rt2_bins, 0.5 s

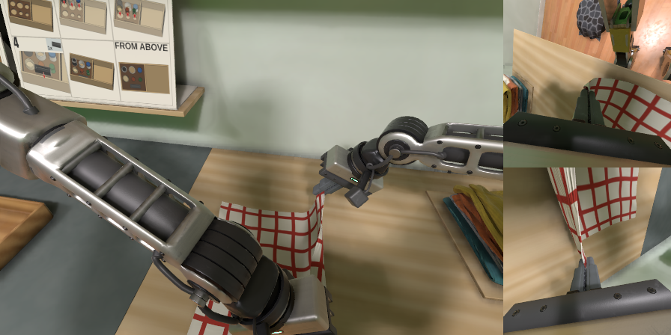R 513 -153 888, 33 39 -86, 12 88 45, 2. L 222 -87 888, -13 -55 -82, 6 83 -56, 2. Base. Head 0 40. Camera 125 0 1280, 77 0 -64, 0 -100 0

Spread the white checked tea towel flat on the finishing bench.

0 122 95 100 122 141 133 255 121 95 100 129 120 131 255 128 128 128 128 128
